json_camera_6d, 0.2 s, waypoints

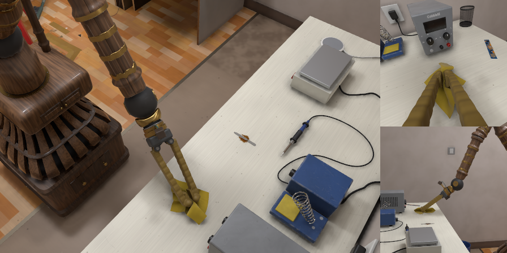R -2 213 1021, 44 89 11, -83 45 -33, 3. Camera 1778, 1 -59 -81
{"arm": {"position": [-0.002, 0.213, 1.021], "rotation": [0.342, -0.051, -0.938, -0.831, 0.451, -0.327], "gripper": 0.003}}

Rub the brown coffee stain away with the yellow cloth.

{"arm": {"position": [-0.002, 0.214, 1.022], "rotation": [0.342, -0.051, -0.938, -0.831, 0.450, -0.327], "gripper": 0.000}}
